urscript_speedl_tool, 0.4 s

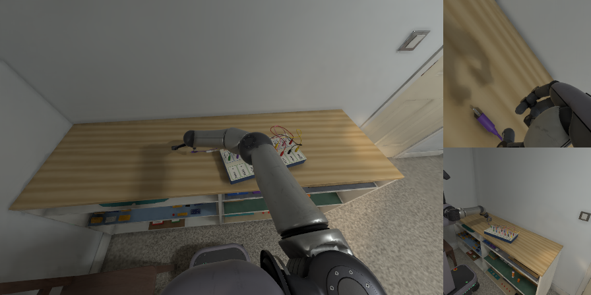R -142 625 489, 0 100 0, -10 0 99, 14, tips 14 21 91, 14 58 92, 5 37 62, -8 34 55. Base. Head -8 52. Camera 672, 0 79 61, 100 0 0

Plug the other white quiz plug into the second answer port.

speedl(in_tool([0.010, 0.002, 0.090, 0.00, 0.00, 0.01]), a=5)
rq_move(211)
set_thumb([0.000, 0.000, 0.000])
set_index([0.000, 0.000, 0.000])
set_middle([0.000, 0.000, 0.000])
set_ring([0.000, 0.000, 0.000])
set_base([0.000, 0.000, 0.000])
set_head([0.00, 0.00])
